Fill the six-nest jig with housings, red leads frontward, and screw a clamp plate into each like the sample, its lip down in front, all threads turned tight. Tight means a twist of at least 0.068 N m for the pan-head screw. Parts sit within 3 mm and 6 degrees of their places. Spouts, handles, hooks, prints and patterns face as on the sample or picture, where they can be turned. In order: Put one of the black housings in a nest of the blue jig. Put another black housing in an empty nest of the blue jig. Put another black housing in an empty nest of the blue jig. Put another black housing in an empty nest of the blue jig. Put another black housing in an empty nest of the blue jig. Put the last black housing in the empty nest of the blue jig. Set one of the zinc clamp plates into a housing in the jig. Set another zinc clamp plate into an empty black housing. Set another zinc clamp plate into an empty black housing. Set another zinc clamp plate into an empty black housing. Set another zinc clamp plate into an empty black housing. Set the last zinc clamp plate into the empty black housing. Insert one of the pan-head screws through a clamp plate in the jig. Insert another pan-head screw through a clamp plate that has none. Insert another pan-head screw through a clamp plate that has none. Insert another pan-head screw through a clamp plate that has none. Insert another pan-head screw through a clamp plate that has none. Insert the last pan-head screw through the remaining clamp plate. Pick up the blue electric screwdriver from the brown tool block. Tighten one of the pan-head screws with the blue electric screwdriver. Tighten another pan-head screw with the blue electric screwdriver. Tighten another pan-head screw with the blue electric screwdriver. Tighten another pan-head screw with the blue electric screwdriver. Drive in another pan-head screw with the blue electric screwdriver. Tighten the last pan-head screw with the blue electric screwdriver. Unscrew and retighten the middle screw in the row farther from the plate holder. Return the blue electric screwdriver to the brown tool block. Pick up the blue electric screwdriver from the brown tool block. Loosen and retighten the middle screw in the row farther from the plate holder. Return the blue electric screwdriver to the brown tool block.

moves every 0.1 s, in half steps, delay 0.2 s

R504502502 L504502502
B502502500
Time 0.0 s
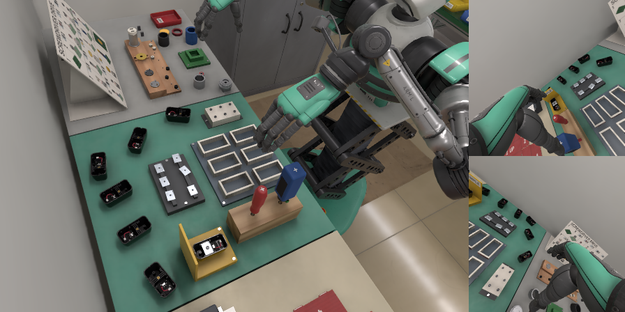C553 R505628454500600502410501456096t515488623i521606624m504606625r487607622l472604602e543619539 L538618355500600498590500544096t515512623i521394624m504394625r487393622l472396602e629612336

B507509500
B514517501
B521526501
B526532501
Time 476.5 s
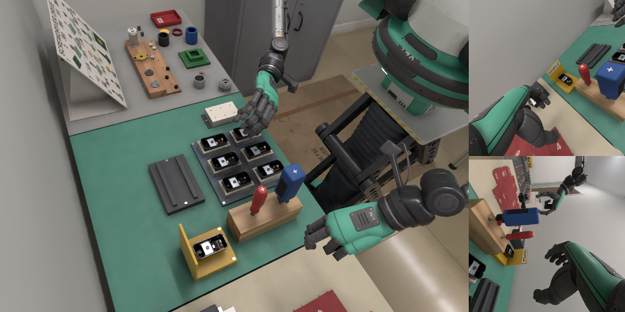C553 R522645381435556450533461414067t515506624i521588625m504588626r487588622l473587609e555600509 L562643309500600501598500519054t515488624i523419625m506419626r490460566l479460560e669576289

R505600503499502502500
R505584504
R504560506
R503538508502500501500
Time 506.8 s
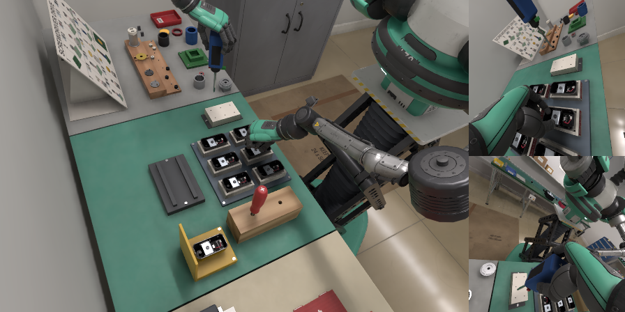C553 R503634447515599500599485494036t514520624i522570625m504571625r487568622l472567609e540577494 L537683397495600501589505455005t515467625i516440626m506456575r490460566l478461560e598597318

hold
L504504502500494500500
L504504502502486501500
L503506504502474501500e498520513
L502508505501466503500
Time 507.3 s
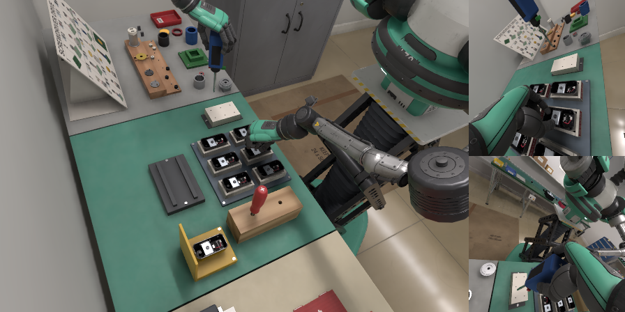C553 R503634447515599500599485494036t514520624i522570625m504571625r487568622l472567609e540577494 L537683397495600501590505457005t515467625i516440626m506456575r490460566l478461560e598597318

L502508505499470502500
L503504504500480500500
L502502501500490500500
L504504502
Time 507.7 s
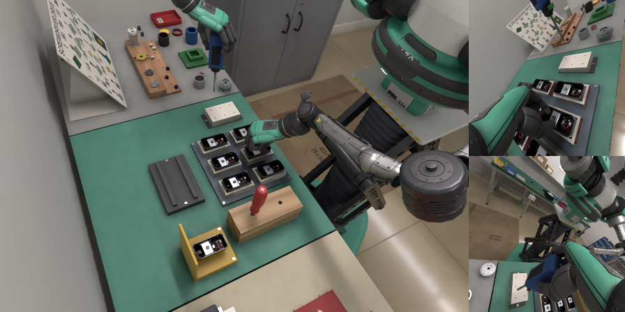C553 R503634447515599500599485494036t514520624i522570625m504571625r487568622l472567609e540577494 L537684398494600501597506477005t515467625i516440626m506456575r490460566l478461560e598603320

Rt504543483
hold
hold
hold
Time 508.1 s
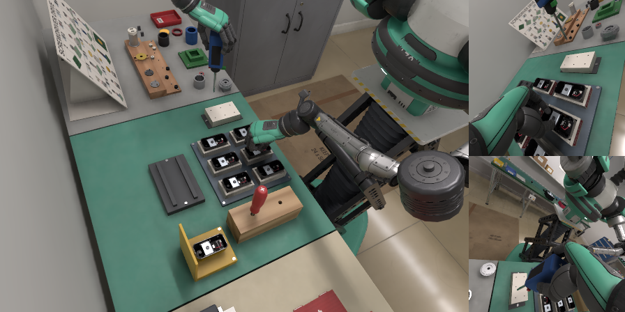C553 R503634447515599500599485494036t514520624i522570625m504571625r487568622l472567609e540577494 L537685398494600501598506480005t515467625i516440626m506456575r490460566l478461560e598604321

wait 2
L503502499
L503508499
L503510499
L504510502
L504506502
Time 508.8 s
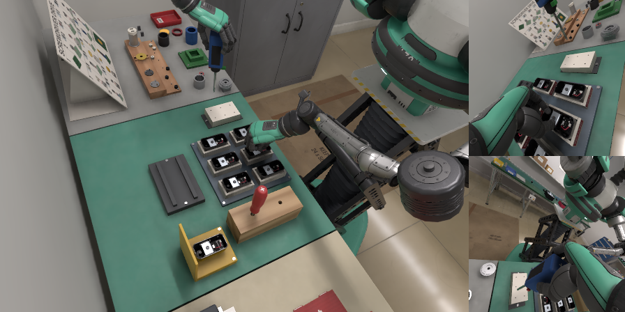C553 R503634447515599500599485494036t514520624i522570625m504571625r487568622l472567609e540577494 L537685398494600501598506480005t515467625i516440626m506456575r490460566l478461560e599604321

L504506502
hold
L504504500
hold
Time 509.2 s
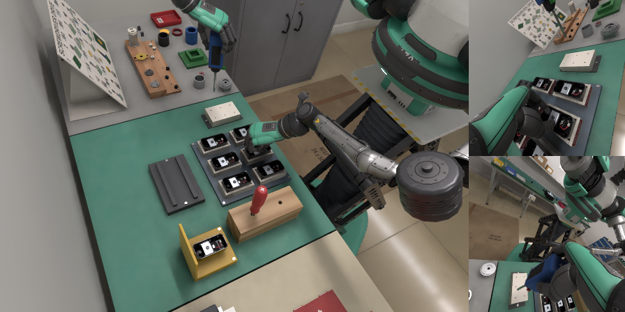C553 R503634447515599500599485494036t514520624i522570625m504571625r487568622l472567609e540577494 L537687398494600501598506480005t515467625i516440626m506456575r490460566l478461560e599605322

Lt500499499
L504500502
hold
hold
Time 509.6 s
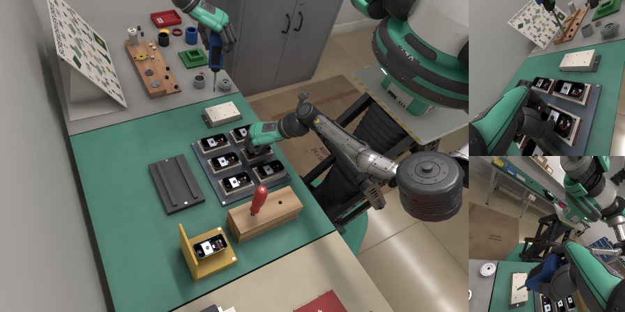C553 R503634447515599500599485494036t514520624i522570625m504571625r487568622l472567609e540577494 L537687398494600501598506480004t515467624i516440626m506456575r490460566l478461560e599605322

hold
R506498501
hold
Rt505543483 L504502500
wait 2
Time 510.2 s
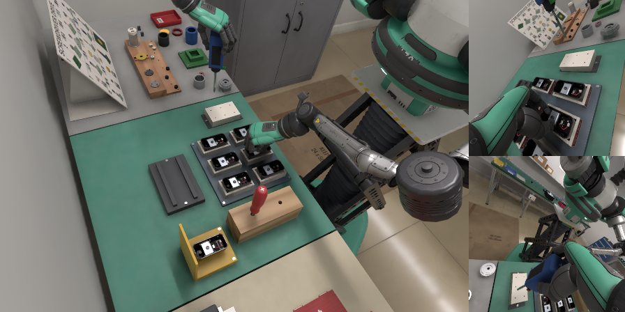C553 R503634447515599500599485494036t514520624i522570625m504571625r487568622l472567609e540577494 L537686398494600501598506480004t515466624i516440626m506456575r490460566l478461560e599605322

hold
L504504502
hold
hold
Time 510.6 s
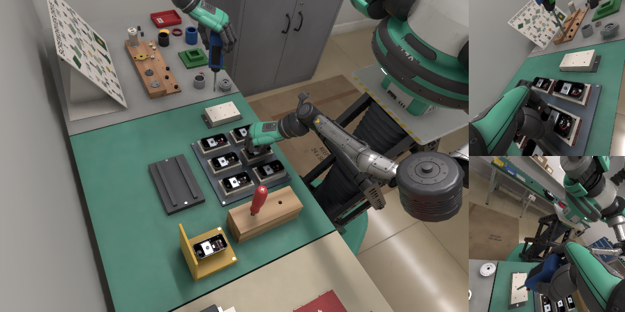C553 R503634447515599500599485494036t516520624i522570625m504571625r487567621l472567609e540577494 L537687398494600501598506480004t515466624i516440626m506456575r490460566l478461560e599605322

Lt500501501
hold
hold
hold
